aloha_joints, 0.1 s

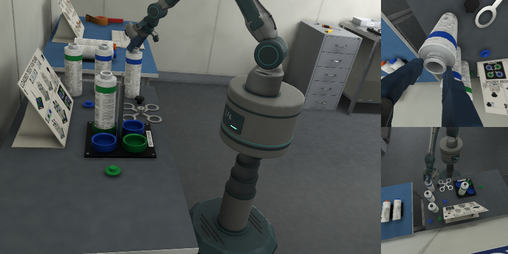R joints 52 36 101 -2 11 2, 450 -543 1022, 32 -42 -85, 80 60 0, 45. Torso joints 254. Base. Camera 1097 1118 1584, -48 -74 -48, -87 47 15
[0.911, 0.629, 1.770, -0.032, 0.190, 0.041, 0.51, 0.254, 0.000, 0.000, 0.000]

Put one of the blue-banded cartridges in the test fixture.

[0.911, 0.612, 1.765, -0.028, 0.210, 0.038, 0.40, 0.254, 0.000, 0.000, 0.000]
